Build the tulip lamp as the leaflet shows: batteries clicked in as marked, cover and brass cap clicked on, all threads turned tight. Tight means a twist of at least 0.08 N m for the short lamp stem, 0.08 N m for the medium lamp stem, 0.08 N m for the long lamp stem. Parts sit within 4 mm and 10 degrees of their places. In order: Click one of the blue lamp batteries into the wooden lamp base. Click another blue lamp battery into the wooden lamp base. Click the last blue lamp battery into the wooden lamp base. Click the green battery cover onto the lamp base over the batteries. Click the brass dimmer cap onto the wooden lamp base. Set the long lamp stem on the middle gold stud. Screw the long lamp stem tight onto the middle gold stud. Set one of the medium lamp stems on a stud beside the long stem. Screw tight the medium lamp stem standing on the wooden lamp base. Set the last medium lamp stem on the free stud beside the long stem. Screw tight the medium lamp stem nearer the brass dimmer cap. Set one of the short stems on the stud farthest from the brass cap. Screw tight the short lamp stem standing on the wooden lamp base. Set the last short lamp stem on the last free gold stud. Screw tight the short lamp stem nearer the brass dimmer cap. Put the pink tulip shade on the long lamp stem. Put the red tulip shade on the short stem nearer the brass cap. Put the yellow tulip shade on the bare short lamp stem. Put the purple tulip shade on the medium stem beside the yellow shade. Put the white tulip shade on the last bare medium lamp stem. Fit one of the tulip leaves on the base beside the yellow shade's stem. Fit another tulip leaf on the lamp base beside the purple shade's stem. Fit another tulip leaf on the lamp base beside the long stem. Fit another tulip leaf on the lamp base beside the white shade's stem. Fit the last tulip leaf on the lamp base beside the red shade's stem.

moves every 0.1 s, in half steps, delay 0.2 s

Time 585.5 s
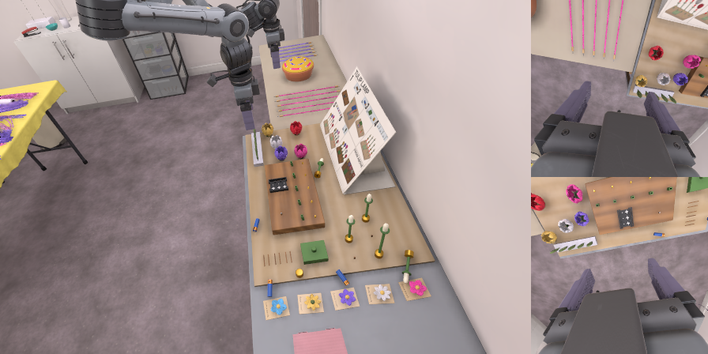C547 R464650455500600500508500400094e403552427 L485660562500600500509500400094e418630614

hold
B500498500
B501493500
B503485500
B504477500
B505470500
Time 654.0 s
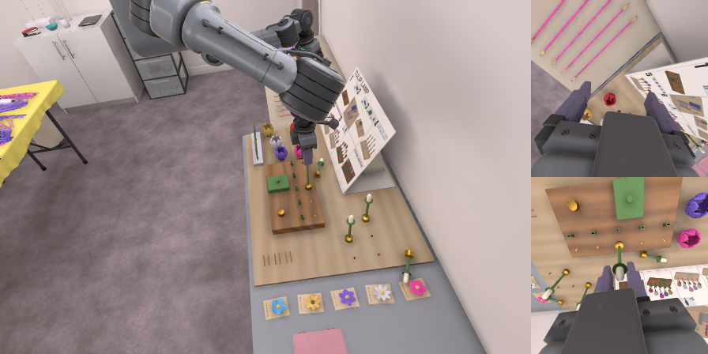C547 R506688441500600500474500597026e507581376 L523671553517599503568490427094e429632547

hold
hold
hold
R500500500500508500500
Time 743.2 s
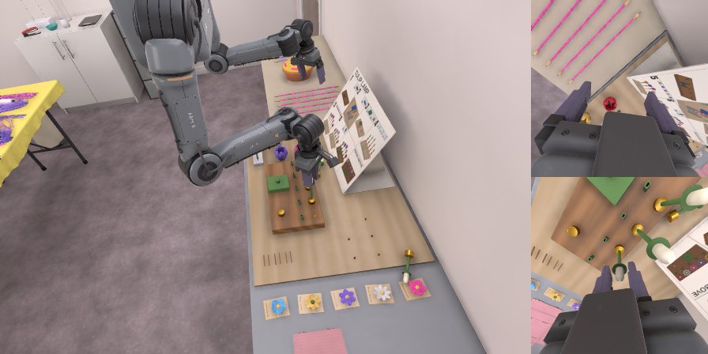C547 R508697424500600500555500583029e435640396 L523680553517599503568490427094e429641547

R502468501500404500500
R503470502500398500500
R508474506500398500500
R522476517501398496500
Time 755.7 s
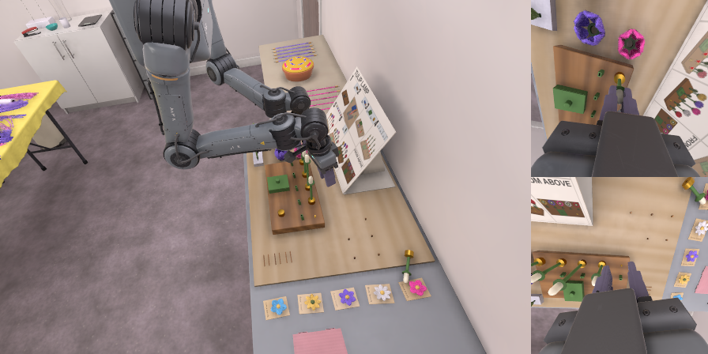C547 R520684412518598500533494406030e420639413 L504705473500600500599500516012e436640522

L500506500500612500500
L500506500501614498500
L500506500501614498500
L500506500501616498500
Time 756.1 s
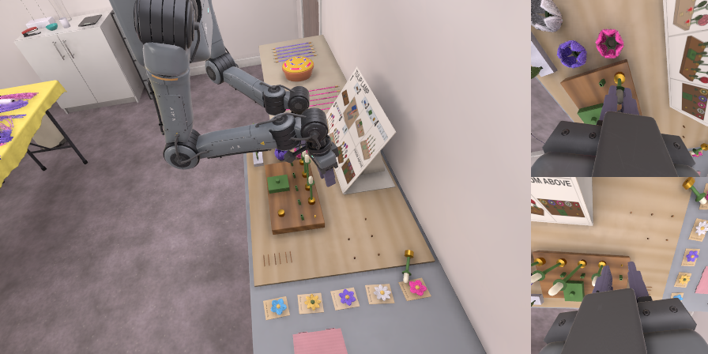C547 R520685412518598500533494406030e420639413 L504705473500600499587500450012e435640526

L500506500501616498500
L500506500500616500500
L500506500500614500500
L500506500500614500500
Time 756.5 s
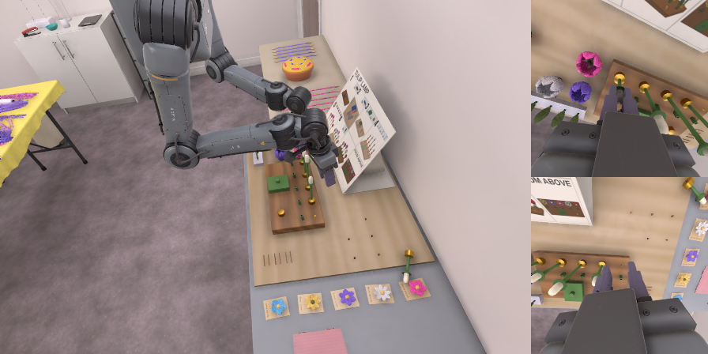C547 R520685412518598500533494406030e420639413 L504705473499600500518500402012e434641529

L500506500500616500500
L500506500500616500500
L500506500500614500500
L500506500500614500500
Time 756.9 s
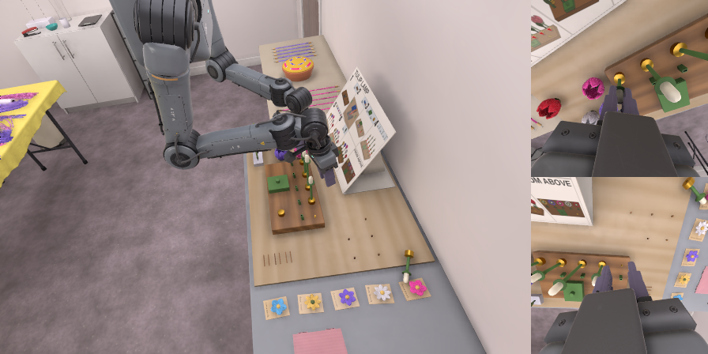C547 R520685412518598500533494406030e420639413 L504705473499600500436500423012e435641530

L500506500500616500500
L500506500500616500500
L500506500500614500500
L500504500500614500500
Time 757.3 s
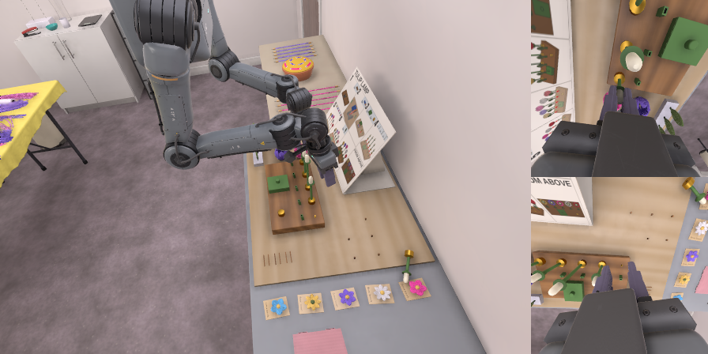C547 R520685412518598500533494406030e420639413 L504705473500600500401500511012e439640530

L500504500500616500500
L502504501500616500500
L500504500498614499500
L502504501498614499500e536492512
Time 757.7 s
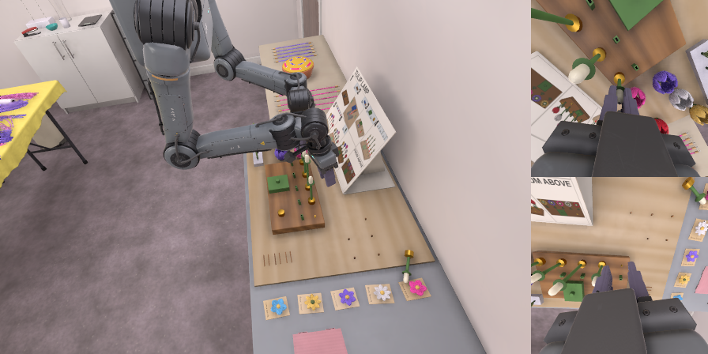C547 R520685412518598500533494406030e420639413 L504705473499600500436499576013e443640529

L502504501500616500500e515498509
L500504500500614500500e502500507
L500504500500614500500e504500505
L500502500500616500500e504500505
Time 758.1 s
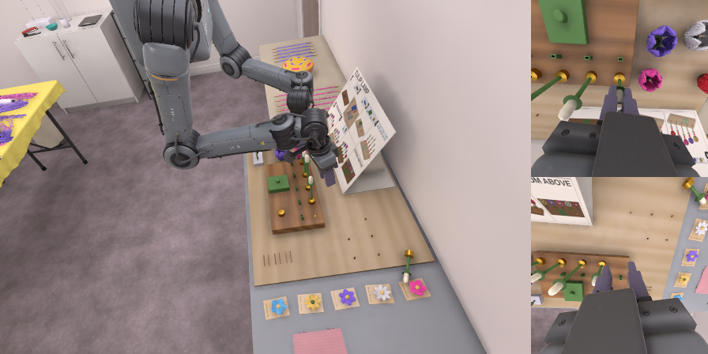C547 R520685412518598500533494406030e420639413 L504705473499600500517500599013e449638530

L500502500498616499500e504500505
L500502500500614500500e511498506
L501502498500614500500
L500500500500606500500e551484519
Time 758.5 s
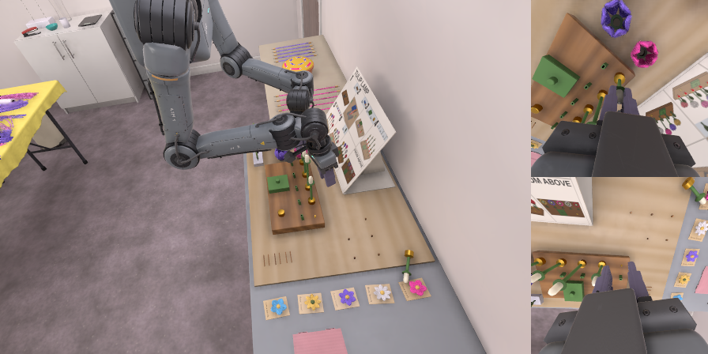C547 R520685412518598500533494406030e420639413 L504705473500600500587500550013e450638530

L500500500498566499500
hold
L500500500500504500500
hold
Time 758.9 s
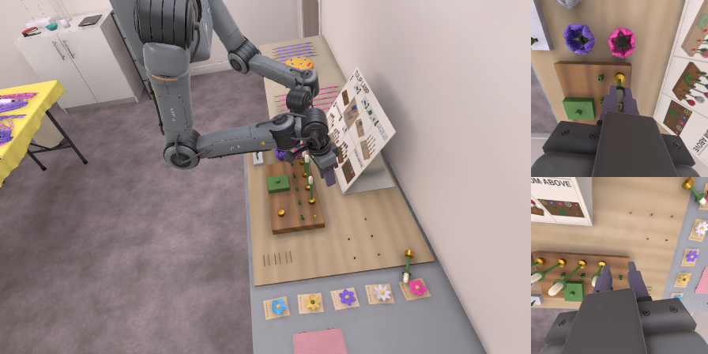C547 R520685412518598500533494406030e420639413 L504705473500600500600500491013e458636533

hold
L500500500500500500514
hold
hold
hold
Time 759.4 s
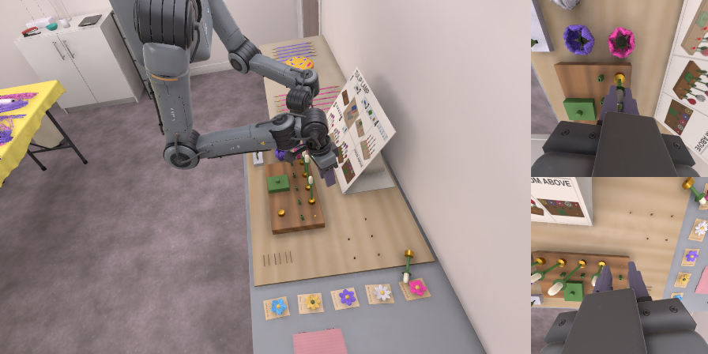C547 R520684412518598500533494406030e420639413 L504705473500600500600500490013e458636533

L500500500500492500500
L501500498500450500500e470510490
L501500498500406500500
L497502500500386500500
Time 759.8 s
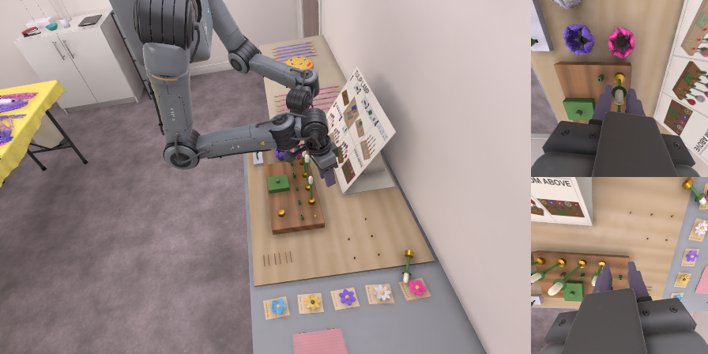C547 R520684412518598500533494406030e420639413 L504705473500600500600500498027e455637532

L500500500501384498500
L500500500501384498500
L500500500498384499500
L499500502500384500500
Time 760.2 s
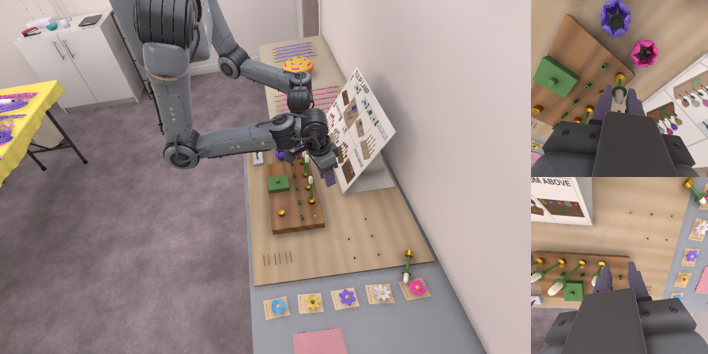C547 R520685412518598500533494406030e420639413 L504705473499600500575500567027e447639530

L499500502501386498500
L501500498501386498500
L500500500500384500500
L501500498501384498500
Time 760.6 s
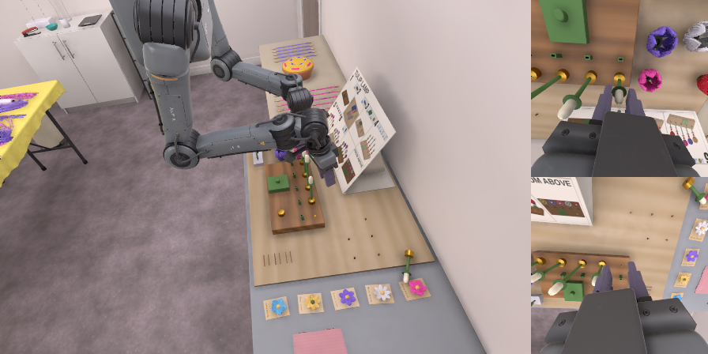C547 R520684412518598500533494406030e420639413 L504705473500600500494500600027e439640530

L500500500501386498500
L502500501500384500500
L500500500500384500500
L500500500501384498500
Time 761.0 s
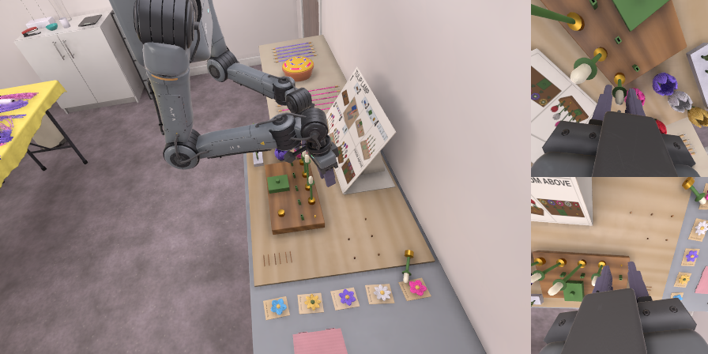C547 R520685412518598500533494406030e420639413 L504705473500600500419500558027e436641531

L500500500501384498500
L500500500500384500500
L500500500500384500500
L500502500500384500500
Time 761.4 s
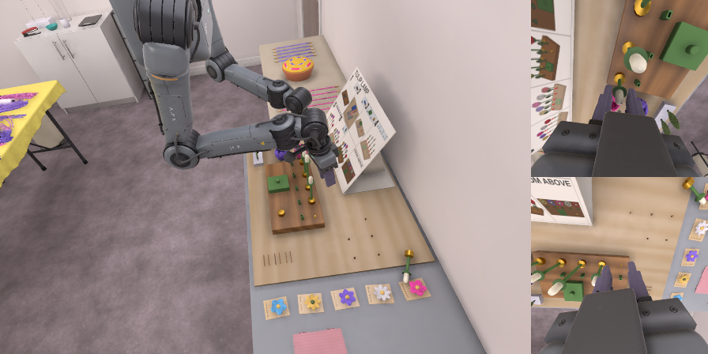C547 R520685412518598500533494406030e420639413 L504705473500600500408500462027e434641530

L500500500500386500500e510498477
L500500500500386500500
L501500498500384500500
L502500501502384501500
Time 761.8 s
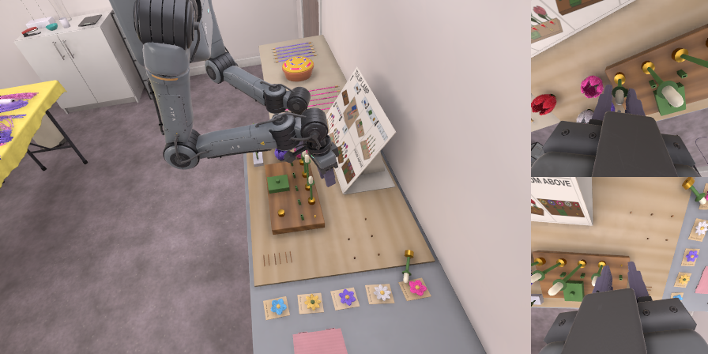C547 R520685412518598500533494406030e420640413 L504705473500600500472500404027e435641525

L502500501502384501500
L501498498501384498500e508494470
L498500499501384498500e504496488
L499500502502386501500e502498497
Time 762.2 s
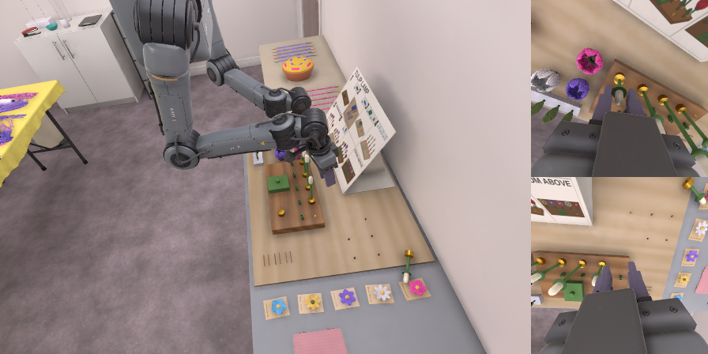C547 R520684412518598500533494406030e420640413 L504706473500600500548500413027e437639520

L500500503500394500473e503500500
L501500498500434500500
L498500499500478500500
L500500500500496500500
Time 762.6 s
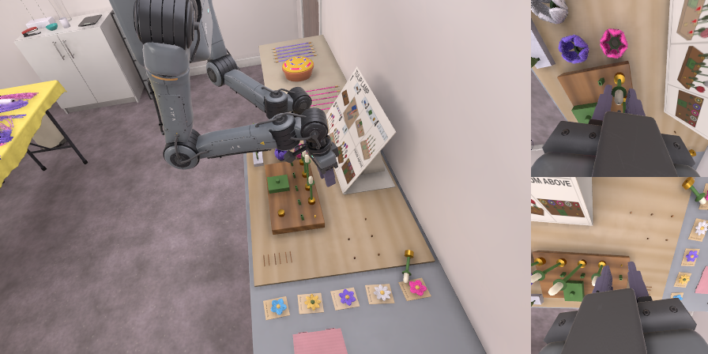C547 R520685412518598500533494406030e420640413 L504706473500600500599500486027e438639518

hold
hold
L502500501500510500500
L502500501500550500500
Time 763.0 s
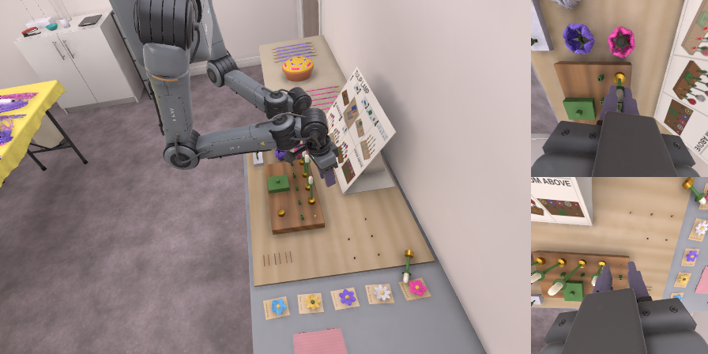C547 R520684412518598500533494406030e420640413 L504705473500600500600500491013e438639517

L502500501500594500500
L502500501500614500500
L502500501500618500500
L502500501501618498500
